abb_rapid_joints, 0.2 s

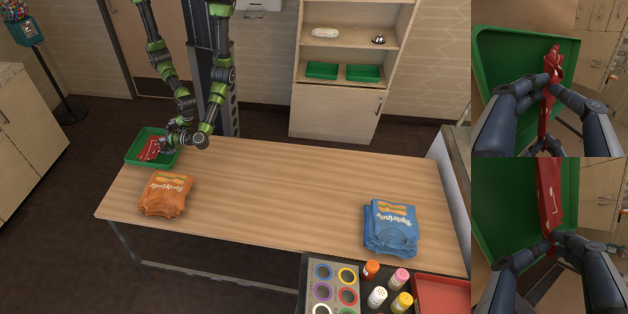R joints -57 6 76 -8 -89 132, 342 5 83, 21 -74 -64, 17 -62 77, 0, tips 0 -6 141, 12 8 144, -12 9 144. L joints 5 0 64 95 -80 64, 472 41 83, 21 -74 -64, 18 -61 77, 0, tips 0 6 141, 12 -8 144, -12 -8 144. Torso joints 788. Base. Camera 1249 950 1190, -58 -36 -73, -47 88 -6
T_ROB_R: MoveAbsJ [-56.8,6.4,76.4,-7.7,-89.3,131.9], vmax, fine, tool0;
T_ROB_R: g_MoveTo 0.0;
T_ROB_R: Set_thumb [0.0,-6.0,140.7];
T_ROB_R: Set_index [11.5,8.4,144.5];
T_ROB_R: Set_middle [-11.5,8.6,144.3];
T_ROB_L: MoveAbsJ [4.9,0.5,63.7,95.0,-80.3,63.7], vmax, fine, tool0;
T_ROB_L: g_MoveTo 0.0;
T_ROB_L: Set_thumb [0.0,5.6,140.9];
T_ROB_L: Set_index [11.5,-7.8,144.4];
T_ROB_L: Set_middle [-11.5,-8.1,144.0];
Set_torso [788.0];
Set_base [0.0,0.0,0.0];

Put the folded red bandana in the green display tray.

T_ROB_R: MoveAbsJ [-55.7,5.5,77.3,-5.6,-87.6,130.7], vmax, fine, tool0;
T_ROB_R: Set_thumb [0.0,13.7,129.1];
T_ROB_R: Set_index [11.5,-10.5,135.0];
T_ROB_R: Set_middle [-11.5,-9.9,135.1];
T_ROB_L: MoveAbsJ [4.0,0.3,64.8,92.5,-78.1,65.0], vmax, fine, tool0;
T_ROB_L: Set_thumb [0.0,-14.5,128.9];
T_ROB_L: Set_index [11.5,10.8,135.1];
T_ROB_L: Set_middle [-11.5,9.2,135.6];
Set_base [0.0,-0.1,0.0];
